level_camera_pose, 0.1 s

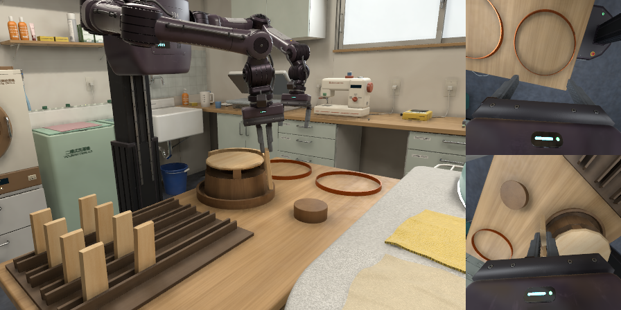R 89 223 903, 10 99 0, -99 10 -3, 11. L 240 230 1316, -12 98 -18, -84 0 55, 100. Base. Camera 401, -1 26 97, 100 3 0
R522556476510599500401510497011 L560557579488598482416500555100 B500500500

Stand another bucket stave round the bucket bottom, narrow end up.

R524558487510599498403510523000
